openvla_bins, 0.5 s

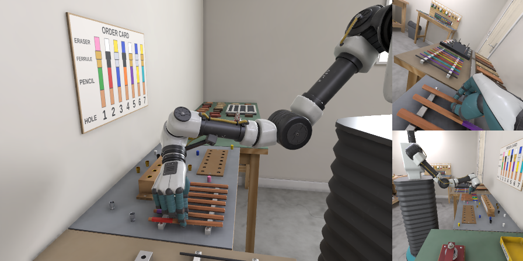R -30 208 587, 18 98 2, -18 5 -98, 0, tips 15 36 124, 16 56 125, 6 44 71, -10 40 63, -21 39 57. Base. Camera 1254, -1 -97 -26

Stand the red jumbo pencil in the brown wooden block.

120 94 138 138 126 155 0 128 127 128 127 130 129 128 128 125 128 128 126 128 128 126 128 128 128
